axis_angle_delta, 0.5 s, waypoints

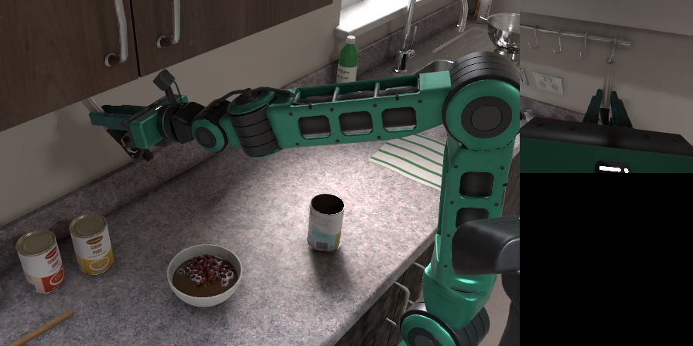R 908 176 339, 96 19 -22, 19 -98 0, 21. Camera 80 663 853, 54 -62 -57, -74 -67 2

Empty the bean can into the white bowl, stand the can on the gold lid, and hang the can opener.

position: 2.2 0.6 -2.0; rotation: 0.25 -0.97 0.06 15.8; gripper: 0.7
